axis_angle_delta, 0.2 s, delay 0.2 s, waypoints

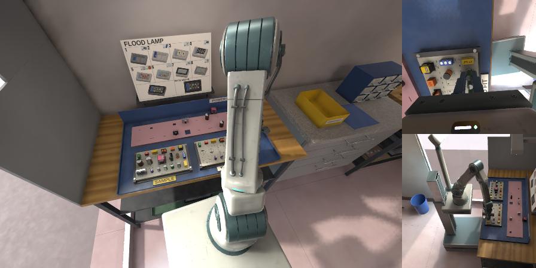R 348 -193 864, 0 0 -100, -100 9 0, 14. Base. Head -18 51. Camera -4 127 1531, 60 -19 -78, -31 -95 0

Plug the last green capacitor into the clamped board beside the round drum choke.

position: 0.0 0.0 -1.2; gripper: 0.0
base: 0.0 0.0 0.0
head: 0.2 0.0
